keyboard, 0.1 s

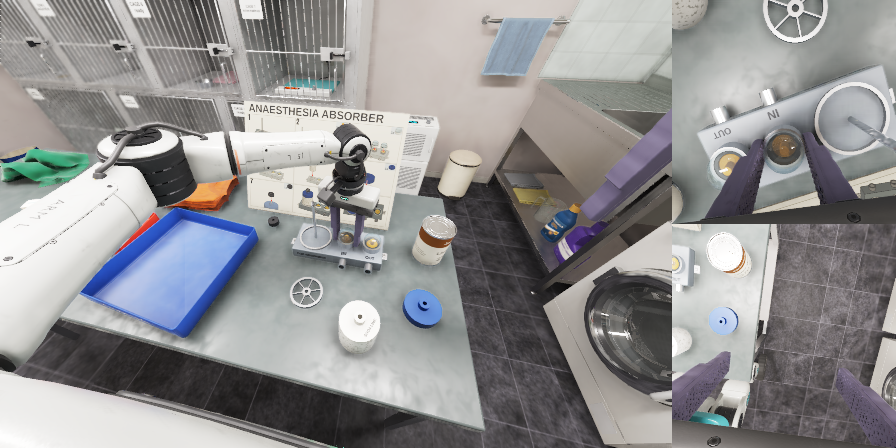R 371 171 182, 0 100 0, 98 0 -21, 128. L 29 450 394, 1 100 0, -91 1 41, 47. Base. Camera 506, 0 71 70, 100 0 0

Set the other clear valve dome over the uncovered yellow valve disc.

L> e12 x6
